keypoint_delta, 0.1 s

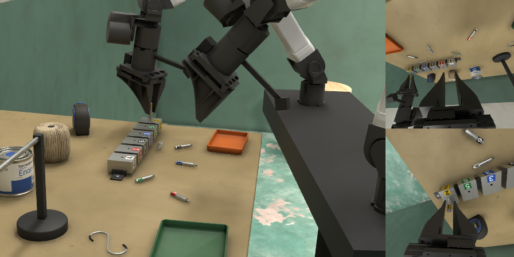R -84 400 1317, -14 98 11, -59 0 -81, 18. L 35 319 1025, -60 77 21, -33 0 -94, 23. Camera 461, 1 32 95, 100 -4 0

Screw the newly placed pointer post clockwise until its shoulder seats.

R504500509476499485508499481 L500500500
